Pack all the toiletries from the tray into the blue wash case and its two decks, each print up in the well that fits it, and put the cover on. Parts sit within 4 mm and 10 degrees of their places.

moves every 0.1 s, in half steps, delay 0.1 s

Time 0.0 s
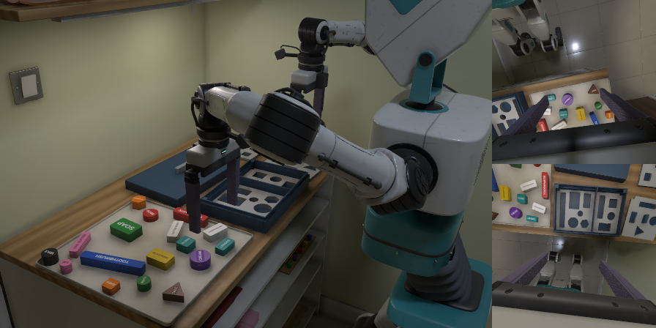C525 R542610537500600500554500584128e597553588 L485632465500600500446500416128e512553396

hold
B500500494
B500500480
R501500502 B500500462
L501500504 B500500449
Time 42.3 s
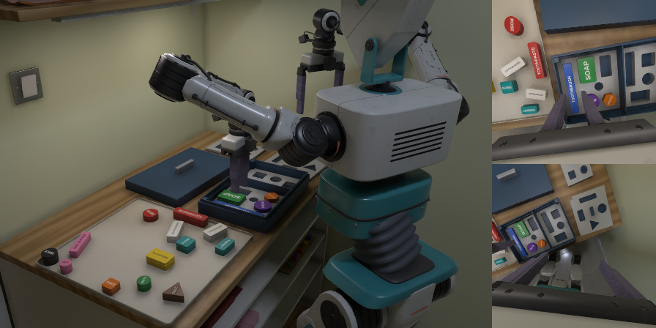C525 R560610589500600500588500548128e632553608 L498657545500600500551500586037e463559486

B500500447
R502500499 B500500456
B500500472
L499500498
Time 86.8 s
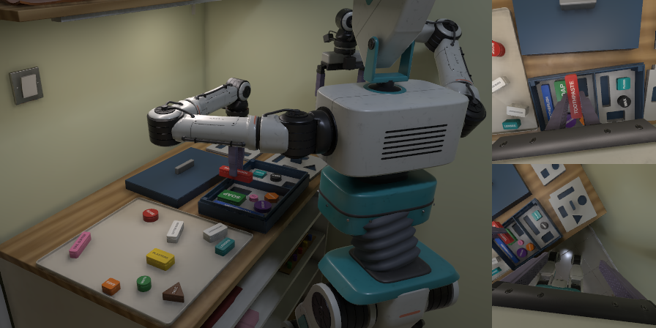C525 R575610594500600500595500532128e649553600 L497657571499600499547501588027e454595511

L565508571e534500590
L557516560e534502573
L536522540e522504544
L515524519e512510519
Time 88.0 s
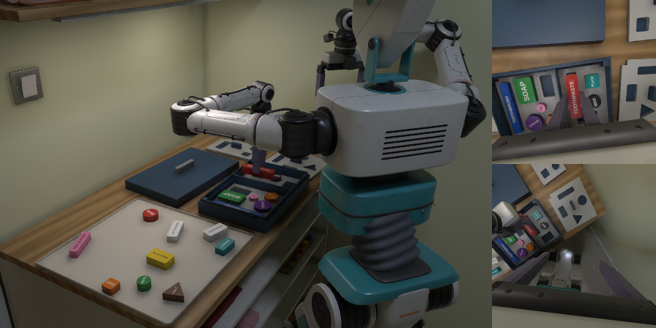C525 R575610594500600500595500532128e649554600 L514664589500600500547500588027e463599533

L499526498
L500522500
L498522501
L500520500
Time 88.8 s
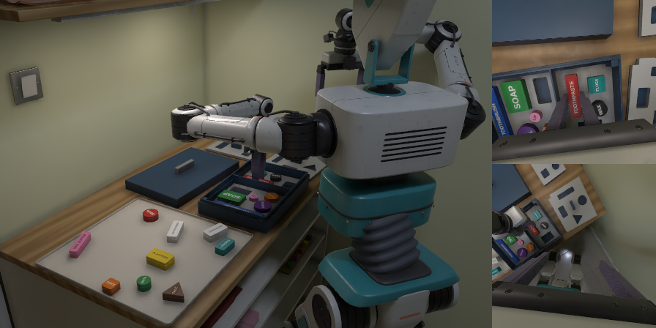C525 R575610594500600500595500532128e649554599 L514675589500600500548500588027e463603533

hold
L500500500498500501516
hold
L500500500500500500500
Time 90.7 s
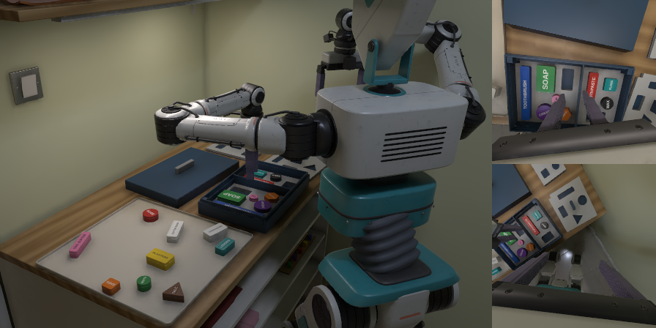C525 R575610594500600500595500532128e649554599 L506661571504600505518494598043e454598508

L468500423501466492500
L470500425501466492500
L470500425499466493500
L470500425499466493500
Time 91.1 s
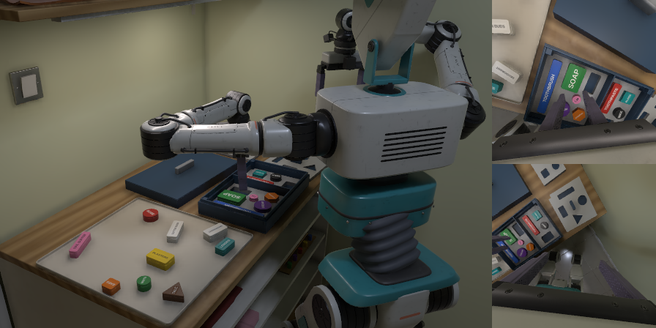C525 R575610594500600500595500532128e649554599 L500661557508599509494492599043e452597489

L468500426501466492500
L470500425501466492500
L468500423500466490500e559490383
L468500423500466490500
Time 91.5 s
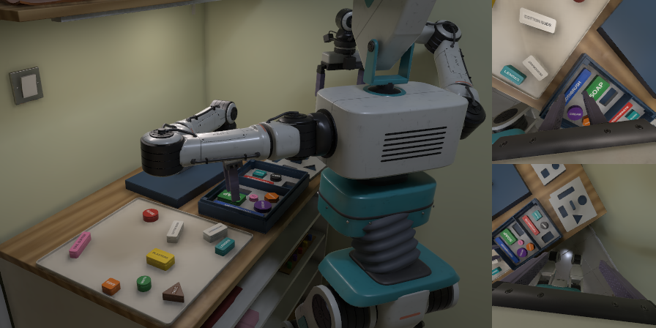C525 R575610594500600500595500532128e649554599 L493661540511599512468492594043e460593461

L468504426500466490500
L469510428497468490500
L474522437498470491500
L478532449498472491500
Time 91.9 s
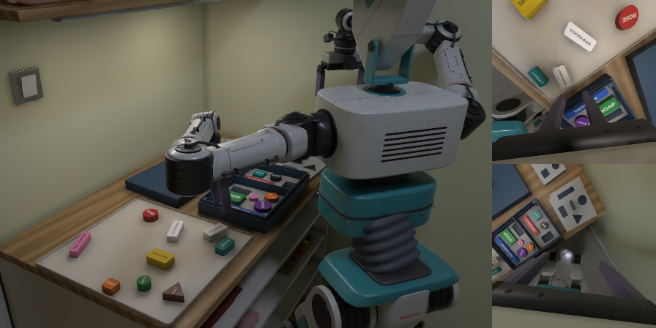C525 R575610594500600500595500532128e649554599 L485663522516597516441496581043e480590435

L487532470498480494500e528498478
L495524486498488497500e509504493
L498512497
hold
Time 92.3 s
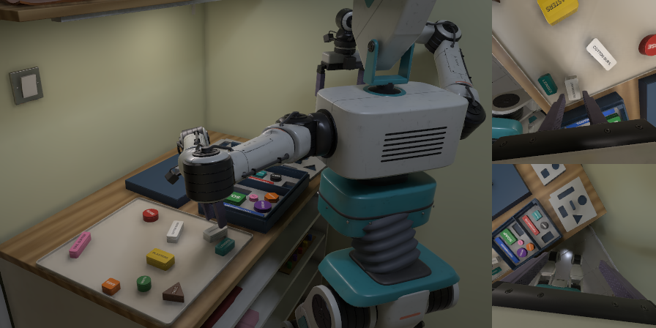C525 R575610594500600500595500532128e649555599 L483669516518597518431500572043e484590431

L500500500
hold
Re501492504 L500502500500498500500e497486502
L501510502
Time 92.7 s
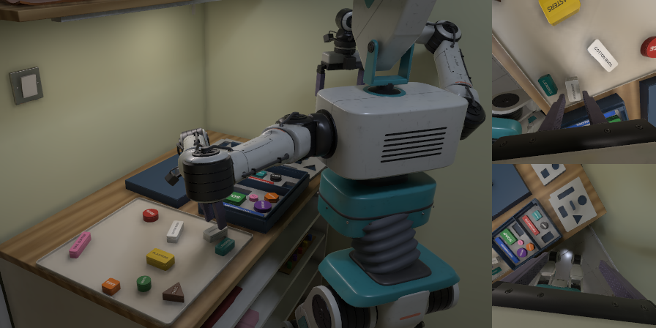C525 R575610594500600500595500533128e649555599 L483669516518597517431500572043e484590432

L501520502
L501524502502498499500
L501520502
L500514500500500500500
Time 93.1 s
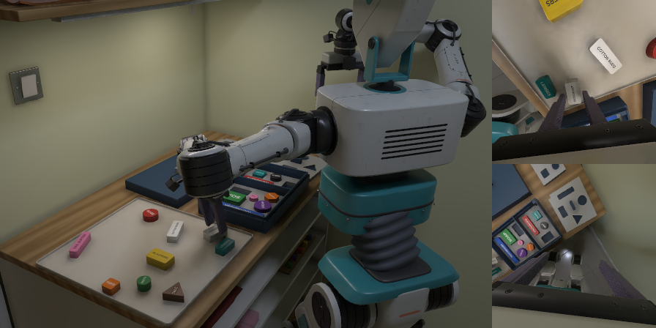C525 R575610594500600500595500532128e649554600 L483673516519597518430500571043e483588432

L500508500
L500504500
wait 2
L500500500500500500486
hold
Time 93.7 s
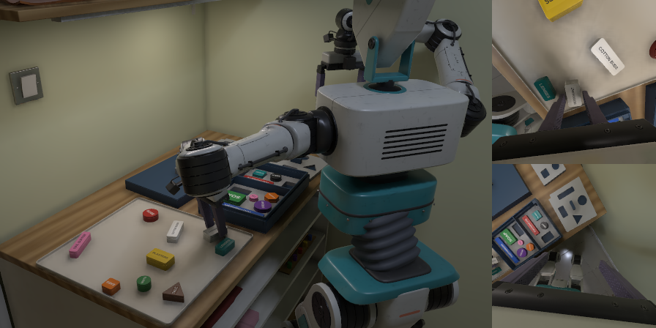C525 R575610594500600500595500532128e649554600 L483675516518597518430500571043e482588433

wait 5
L500500500500500500495
hold
hold
L500486500500500500504
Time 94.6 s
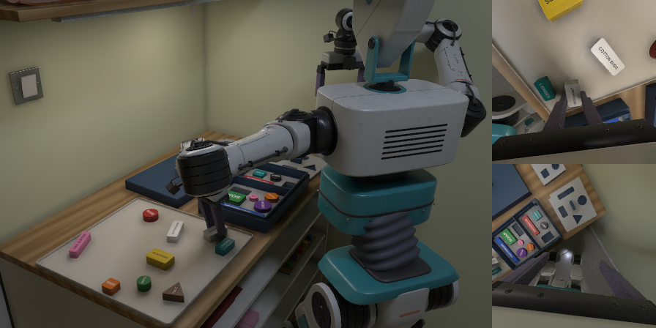C525 R575610594500600500595500532128e649554600 L483675516518597518430500571033e482588433

L501468502500502500500
L502454503500508500500
L503448510500518500500e494508502
L508450527500528500500e469514522
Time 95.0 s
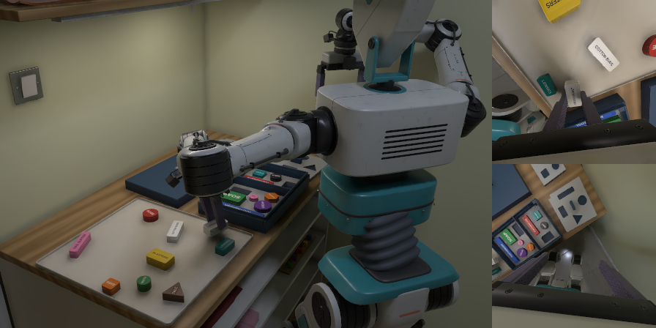C525 R575610594500600500595500532128e649554600 L483669517519597518432500573033e483587432

L514456545500534500500e444512546
L517468558500536500500e431510564
L519482564500538500500
L520490565502538499500
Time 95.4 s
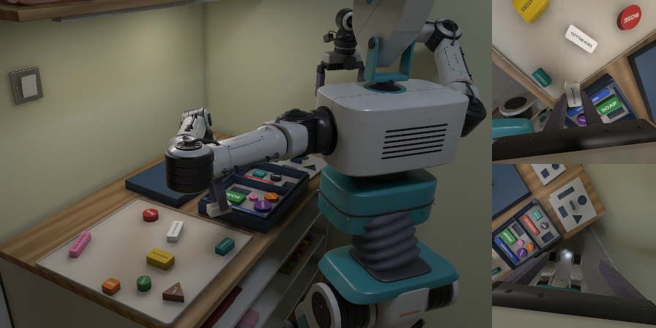C525 R575610594500600500595500532128e649554600 L486659525522597512452500588033e472590442

L519496567502536499500
L520498568500536500500
L520500568500538500500
L519500567500536500500
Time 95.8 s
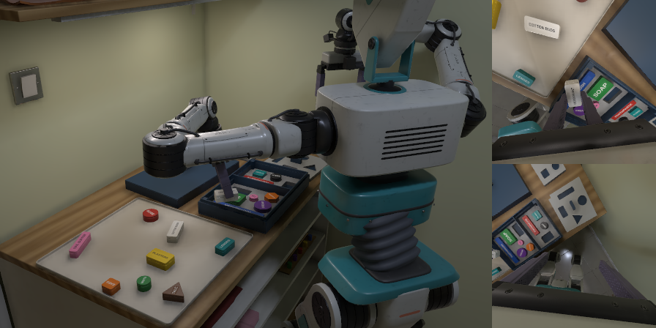C525 R575610594500600500595500532128e649554600 L491658542525597504483500599033e456593469

L519500567503536500500
L519500567503538500500
L519500567500536500500
L519500567500536500500
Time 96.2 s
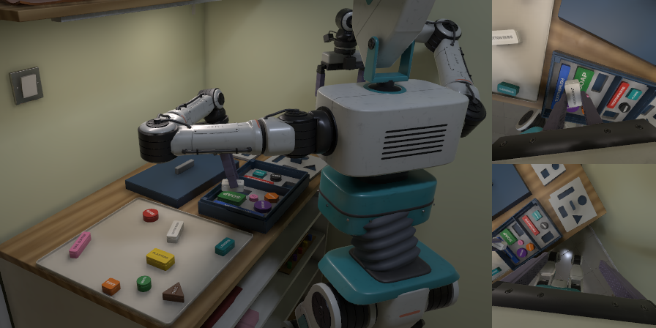C525 R575610594500600500595500532128e649554600 L496658557526597497512500599033e452596492

L517500565503536500500
L517506561503534500500e507498581
L513512553501532502500e511500573
L507516535501524502500
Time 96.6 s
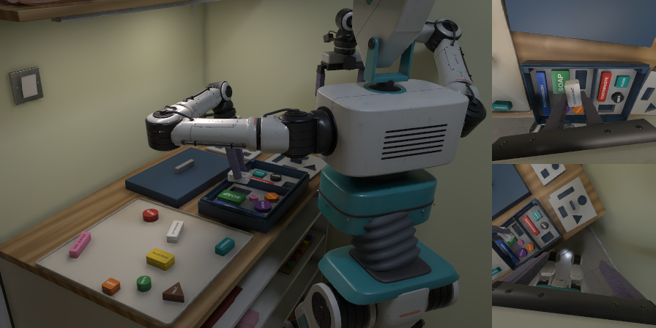C525 R575610594500600500595500532128e649554600 L499658569525596491536500593033e453596507

L504518515500514500500
L501510504
hold
L500500500
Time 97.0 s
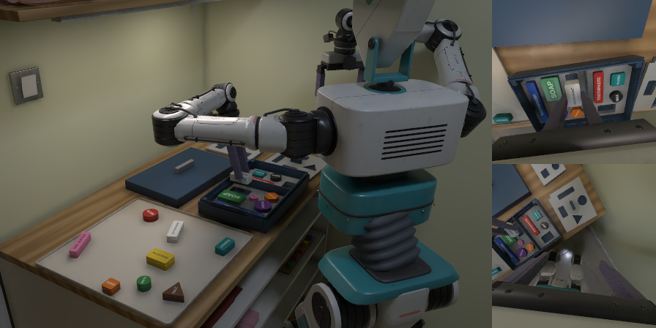C525 R575610594500600500595500532128e649554600 L501662574523597488547500588033e455598514

hold
L500502500
L500510497
L500522497
L500530497503500500500
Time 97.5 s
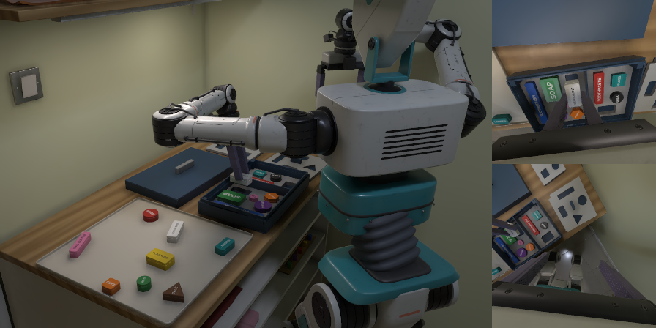C525 R575610594500600500595500532128e649554600 L501663574523597488547500588033e455598514

L500532500
L500528500
L500522500
L500520500
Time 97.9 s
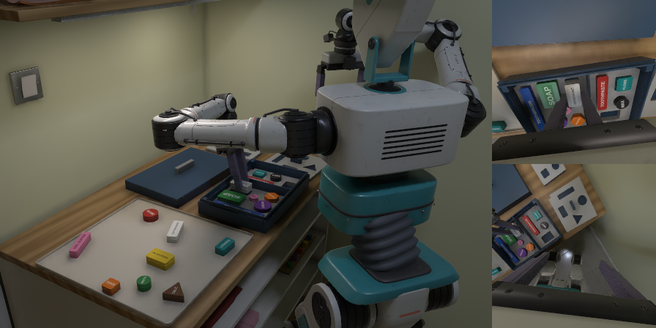C525 R575610594500600500595500532128e649554600 L501670574523597489547499588033e455601513

L500520500
L500518500
L500512500
L500506500
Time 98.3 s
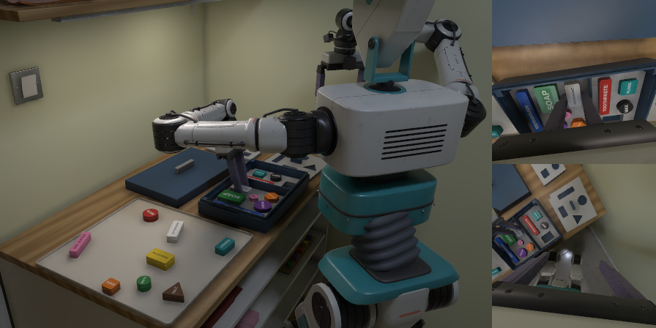C525 R575610594500600500595500532128e649554600 L501674574523597489547499588033e455602513

hold
hold
L500500500498500501511
hold
hold
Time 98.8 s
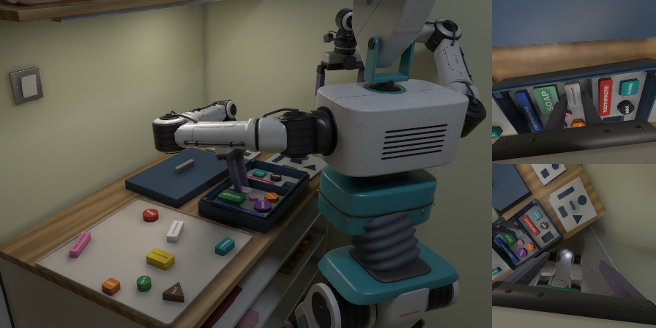C525 R575610594500600500595500532128e649554600 L501674574522597489547500588033e455602513

hold
hold
hold
L500488500
L500472500
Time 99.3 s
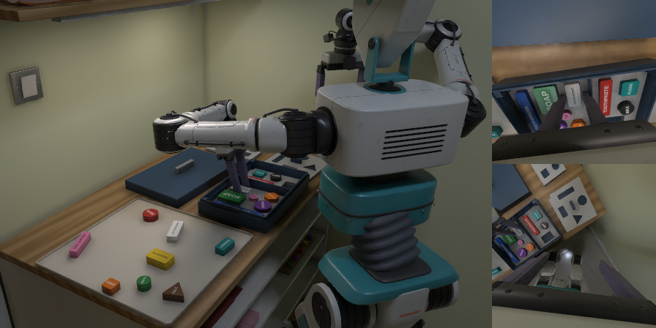C525 R575610594500600500595500532128e649554600 L501674574522597488547500588044e455602513

L499452498500498500500
L495438491500492500500
L483448468498482504500
L468468446498472507500
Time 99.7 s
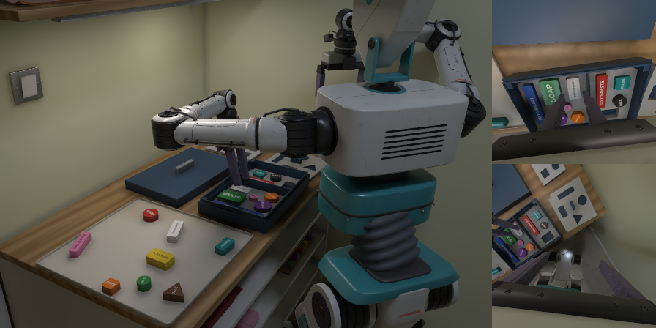C525 R575610594500600500595500532128e649554600 L500665573522597489545500590044e454599512

L462486431498466507500
L460496425496466505500
L460500425496466505500
L458500426498466504500
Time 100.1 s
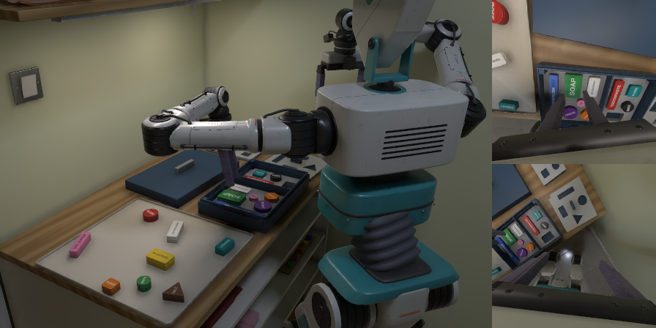C525 R575610594500600500595500532128e649554600 L491660557519598493518503598044e452596488

L457502425499466506500
L458502423498464507500
L458500423498464504500
Re500500500 L457500425498466504500e540492405
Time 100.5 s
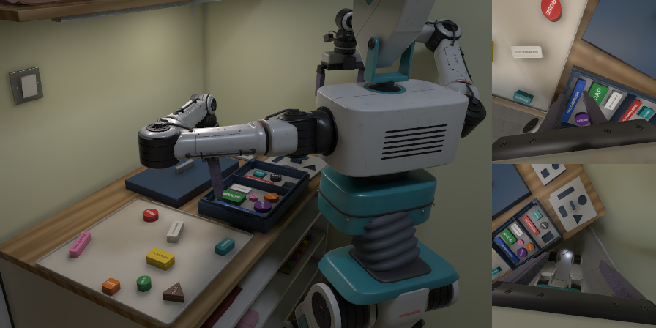C525 R575610594500600500595500532128e649554600 L481660540516599498491503600044e458592464

L458500423498466504500
L460500425500466503500
L458500423500466503500
L457500425500466503500
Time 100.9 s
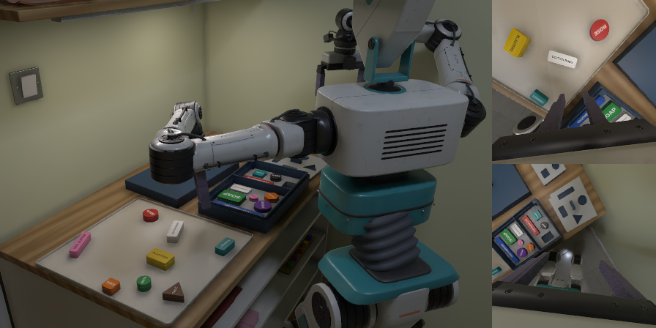C525 R575610594500600500595500532128e649554600 L473660525514599502467503594044e467591449

L457500425500464503500e562494439
L458500423500464503500e564500443
L458500423500466503500e560502453
L457502425501466502500
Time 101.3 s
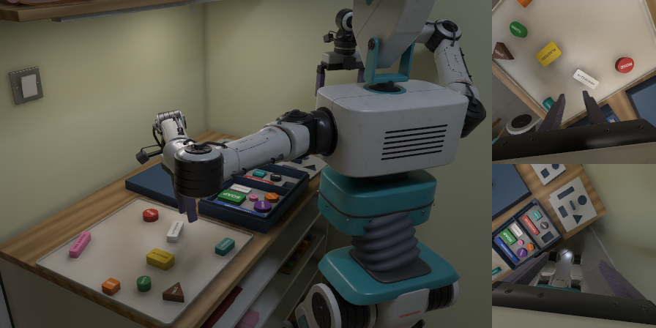C525 R575610594500600500595500532128e649554600 L463660509511599506443502582044e481590434

L457506425501464502500
L459512428500466500500
L465526439500468500500
L472538451501470502500
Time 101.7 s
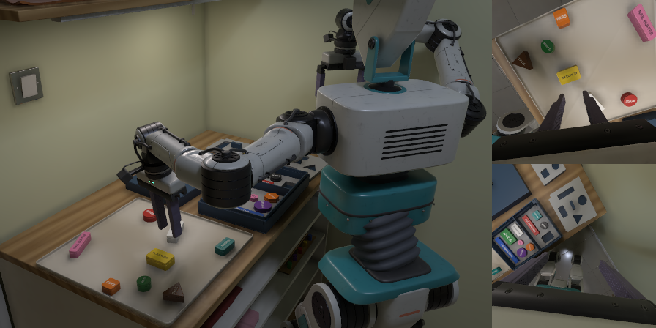C525 R575610594500600500595500532128e649554600 L453662492509599510423500564044e493589426

L482534471501478502500
L494526489500488500500
L499514498e500508500
L500504500498498501500
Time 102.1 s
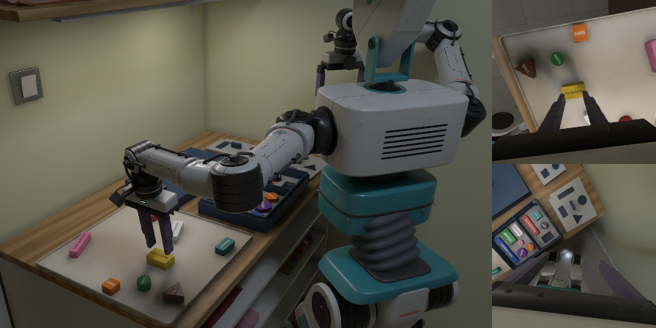C525 R575610594500600500595500532128e649554600 L449669485507599512413500549044e497591424

hold
hold
L500500500500500500534
hold
hold
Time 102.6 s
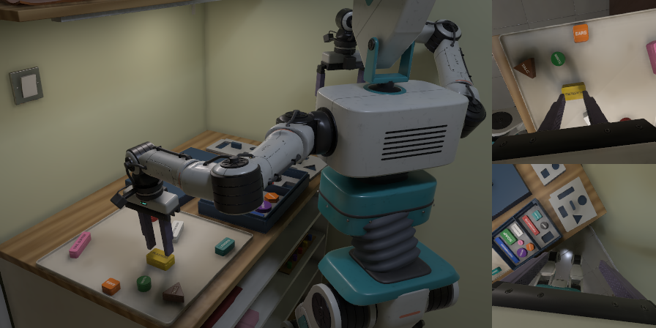C525 R575610594500600500595500532128e649554600 L449670485506599512413500549044e497591424

hold
hold
hold
L498502501
L498510501
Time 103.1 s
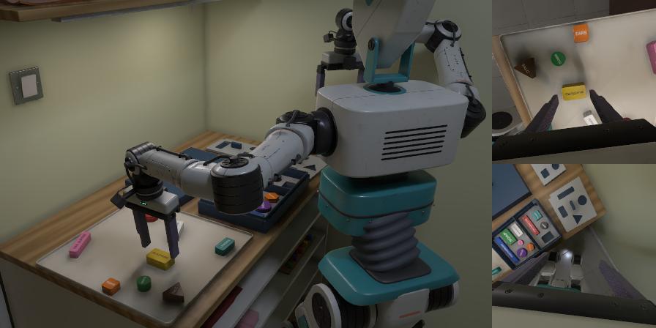C525 R575610594500600500595500532128e649554600 L449670485506599512413500549078e497591424

L500518503
L500520503
L498520501
L498514501
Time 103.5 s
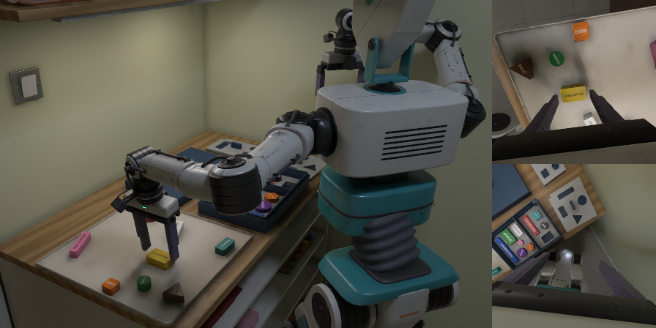C525 R575610594500600500595500532128e649554600 L449673485507599512413500549078e496591424

L500508500
L500504500
hold
hold
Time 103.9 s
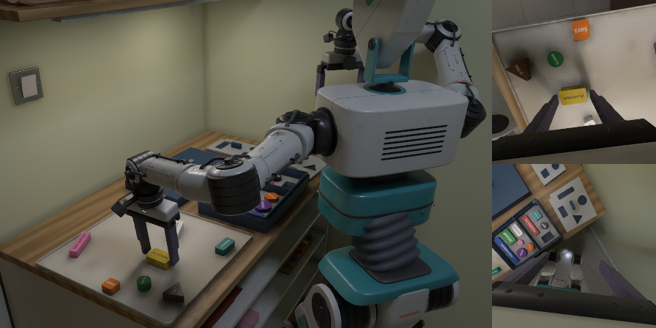C525 R575610594500600500595500532128e649554600 L449675485506599512413500549078e495592425

L500500500502500499481
hold
hold
hold
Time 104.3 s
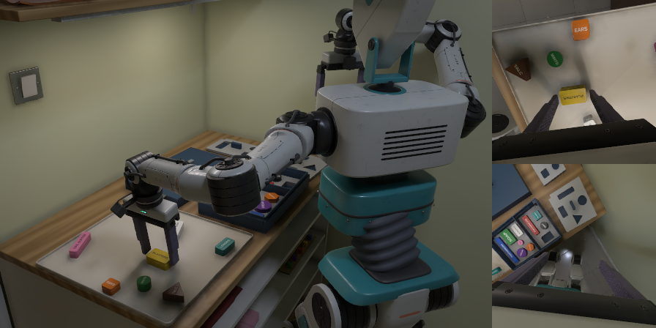C525 R575610594500600500595500532128e649554600 L449675486507599513413500549078e495592424

hold
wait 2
L502500499500500500495
hold
L500500500
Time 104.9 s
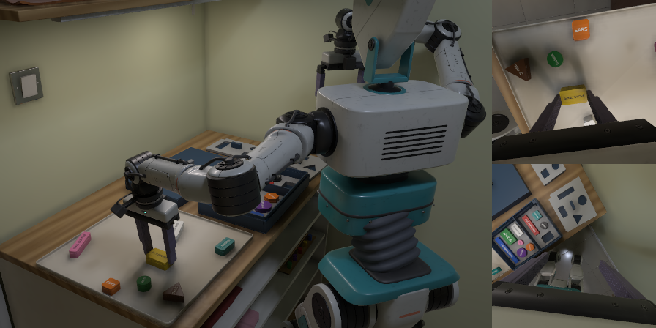C525 R575610594500600500595500532128e649554600 L449675485507599513413500549063e496592424

hold
L500498500500500500504
L500486500
L502470503500504500500
L513448513500514500500e503496498
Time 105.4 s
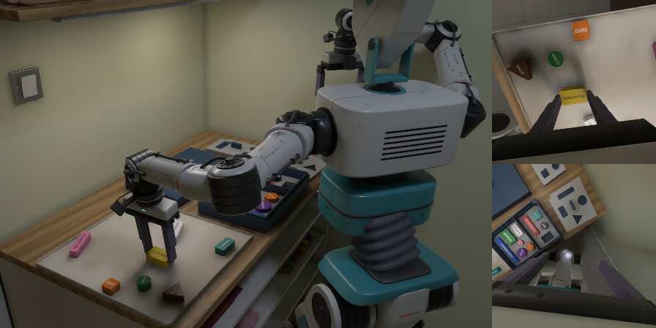C525 R575610594500600500595500532128e649554600 L449672486507599513413500550063e496591424

Re500496500 L525434529500524500500
L544442550500530500500e486486508
L561458566500532500500e477488513
L569472576500534500500e463494521
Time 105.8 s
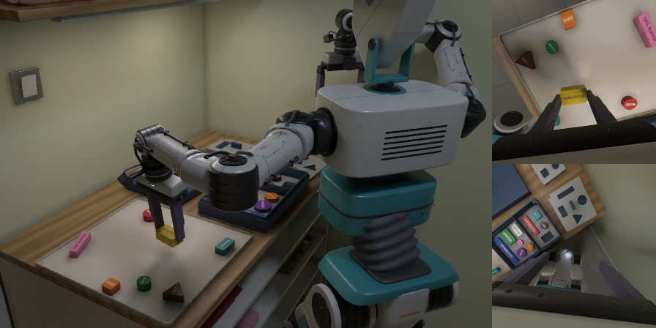C525 R575610594500600500595500532128e649554600 L457660494508599511424499565063e495590425

L568488578502534499500e452502527
L571498579500532497500
L573498580502532499500
L571500579502534499500
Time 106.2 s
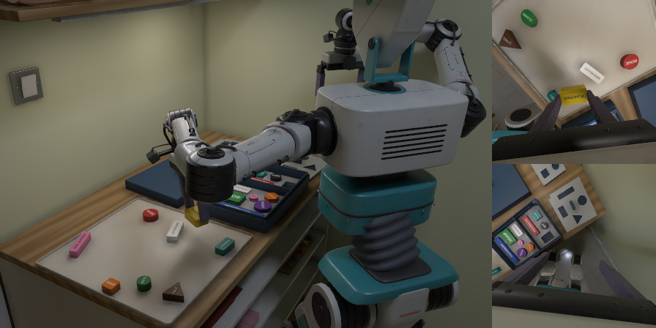C525 R575610594500600500595500532128e649554600 L475658513511599508445500584063e481589434

L570500580502534499500
L570500580502532499500
L571500579502532499500
L571500579502532499500
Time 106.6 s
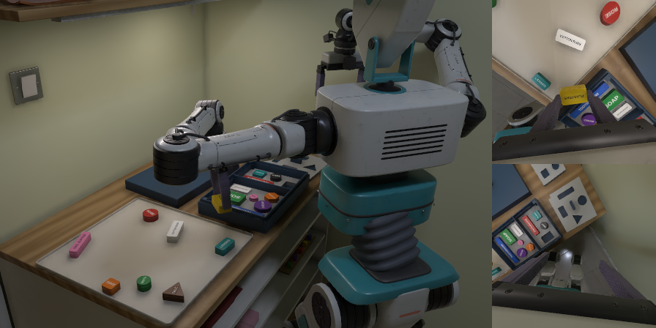C525 R575610594500600500595500532128e649554600 L489658528513599505466500594063e467590448

L571500579502534499500
L571500579500534500500
Re500500500 L570500580500532500500e468516649
L570500580502532499500
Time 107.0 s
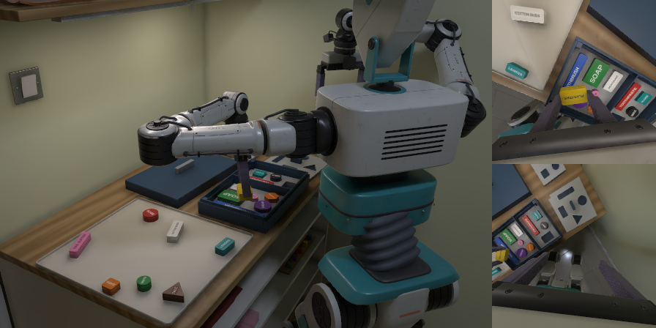C525 R575610594500600500595500532128e649554600 L507658548513599501494500600063e452595487

L570498580502534499500
L571500579502534499500
L571500579502532499500
L570500577502532499500
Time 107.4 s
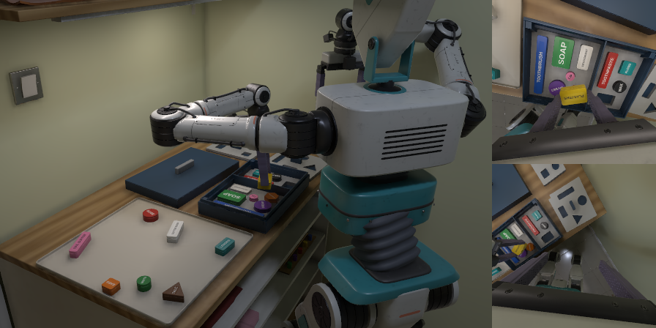C525 R575610594500600500595500532128e649553600 L521658563514599497517500599063e454597512

L570500577503532500500e549500612
L565504574503532500500e553498598
L557508564502528499500e551504579
L537516542502520499500e534510547
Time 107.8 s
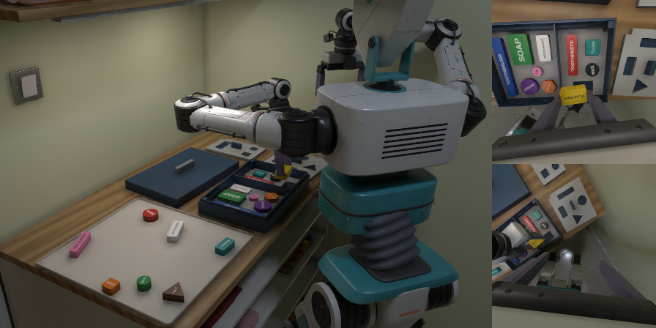C525 R575610594500600500595500532128e649553600 L536658579512599494540500592063e465598537

L517520522502512499500e515510519
L505514509502506499500
hold
hold
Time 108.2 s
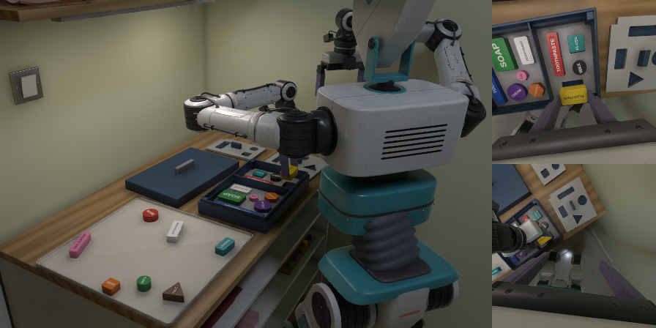C525 R575610594500600500595500532128e649553600 L540662584512599494548500588063e471599544

hold
L499512498
L499524498
L499530498
L499530498500498500500
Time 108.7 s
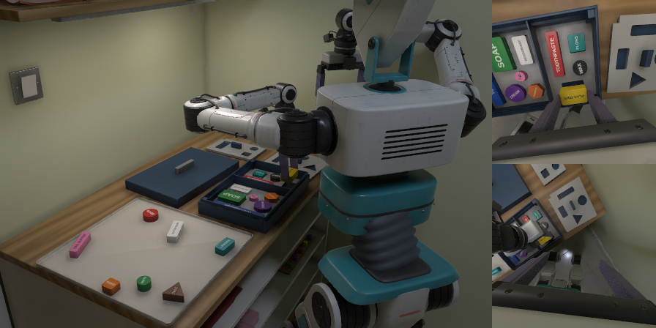C525 R575610594500600500595500532128e649553600 L540665584512599494548500588063e470602543

L500528500
L500524500
L500520500
L500520500
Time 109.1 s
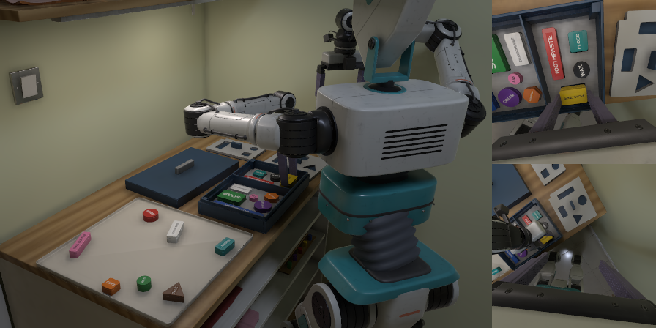C525 R575610594500600500595500532128e649553600 L540670583513599494547500588063e471604543

L500518500
L500514500
hold
L500502500
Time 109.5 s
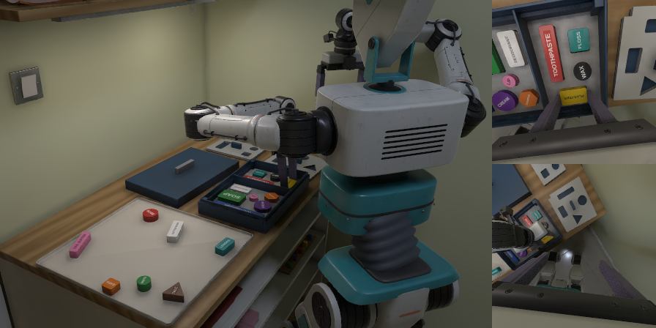C525 R575610594500600500595500532128e649553600 L539674584513599494547500588063e471606543

hold
hold
L500500500500500500510
L500500500500500500508
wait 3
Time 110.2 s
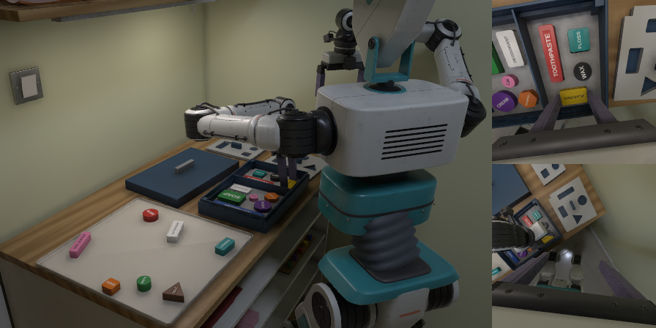C525 R575610594500600500595500532128e649553600 L539675584512599494547500588073e471606543

hold
hold
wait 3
L500488500
L500472500
